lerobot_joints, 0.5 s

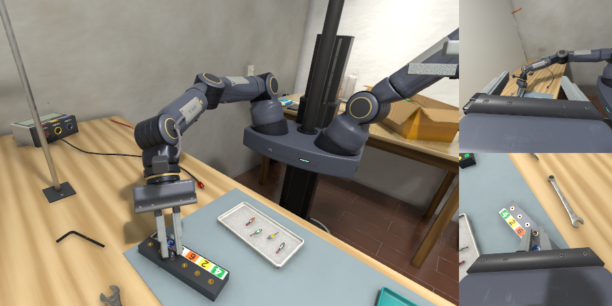R joints 3 84 49 26 137 -54 -44, 777 -15 45, 38 51 -77, 81 -59 0, 14. L joints 69 20 50 84 52 89 58, 457 280 389, 27 -96 -7, -92 -23 -32, 110. Torso joints 462. Camera 994 225 405, -77 -46 -45, -54 84 7
{"right_j1.pos": 3.2, "right_j2.pos": 83.6, "right_j3.pos": 49.1, "right_j4.pos": 26.0, "right_j5.pos": 137.5, "right_j6.pos": -53.9, "right_j7.pos": -44.5, "right_grip.pos": 13, "left_j1.pos": 68.9, "left_j2.pos": 19.7, "left_j3.pos": 49.7, "left_j4.pos": 84.1, "left_j5.pos": 51.7, "left_j6.pos": 89.3, "left_j7.pos": 58.3, "left_grip.pos": 100, "t1.pos": 462.3}

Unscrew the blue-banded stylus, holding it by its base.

{"right_j1.pos": -6.3, "right_j2.pos": 72.4, "right_j3.pos": 18.1, "right_j4.pos": 48.4, "right_j5.pos": 124.9, "right_j6.pos": -31.7, "right_j7.pos": 23.3, "right_grip.pos": 13, "left_j1.pos": 68.9, "left_j2.pos": 19.7, "left_j3.pos": 49.7, "left_j4.pos": 84.1, "left_j5.pos": 51.7, "left_j6.pos": 89.2, "left_j7.pos": 58.2, "left_grip.pos": 100, "t1.pos": 462.7}
